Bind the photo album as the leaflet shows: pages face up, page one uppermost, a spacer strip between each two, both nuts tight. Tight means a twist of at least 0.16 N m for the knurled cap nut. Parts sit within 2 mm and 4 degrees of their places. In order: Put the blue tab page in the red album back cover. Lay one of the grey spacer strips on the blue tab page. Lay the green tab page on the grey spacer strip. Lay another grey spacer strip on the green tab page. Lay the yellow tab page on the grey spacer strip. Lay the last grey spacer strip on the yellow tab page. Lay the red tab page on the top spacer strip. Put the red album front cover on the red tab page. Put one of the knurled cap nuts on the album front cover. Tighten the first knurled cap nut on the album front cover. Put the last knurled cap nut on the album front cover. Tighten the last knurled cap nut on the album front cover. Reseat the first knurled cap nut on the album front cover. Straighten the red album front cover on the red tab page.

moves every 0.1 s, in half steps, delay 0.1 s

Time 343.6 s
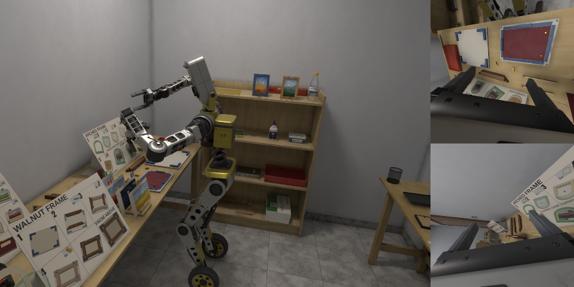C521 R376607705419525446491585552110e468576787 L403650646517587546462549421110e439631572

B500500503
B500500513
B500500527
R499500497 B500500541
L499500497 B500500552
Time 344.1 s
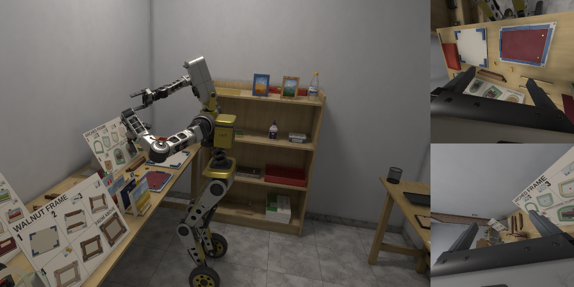C521 R376607702421524444489585552110e464576785 L405650643516587546464549420110e444631569

R499500497 L501500498 B500500561
L501500498 B500500567
R501500498 B500500571
B500500572
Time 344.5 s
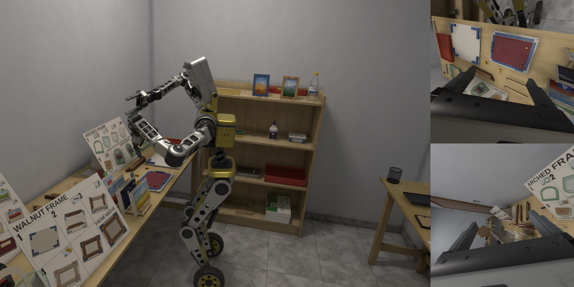C521 R375607676433525430479585549110e446576775 L415650624507587548480549415110e466631560

B500500569
B500500564
B500500556
B500500546
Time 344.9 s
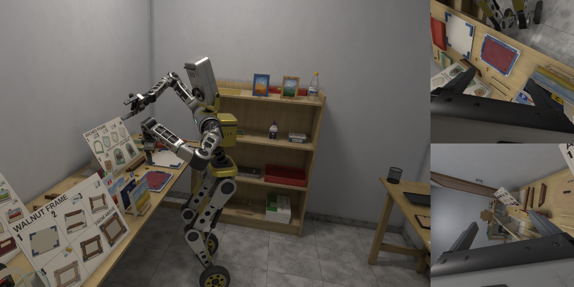C521 R380607648450525417469585544110e428576761 L430650606496587549499549413110e494631554

B500500533
R499500502 L499500502 B500500520
R498500503
L499500502
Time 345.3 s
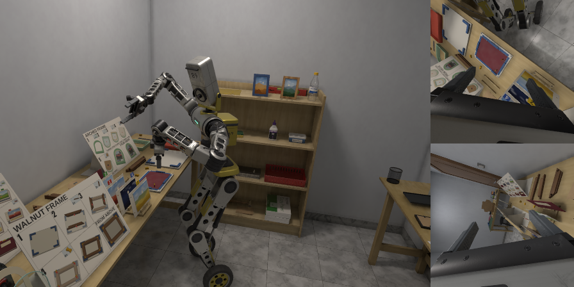C521 R385607635459525412465585540110e420576752 L439650598491587548508549413110e508631554

L499500502
hold
hold
R505514496502498504460 L500500500500500500460
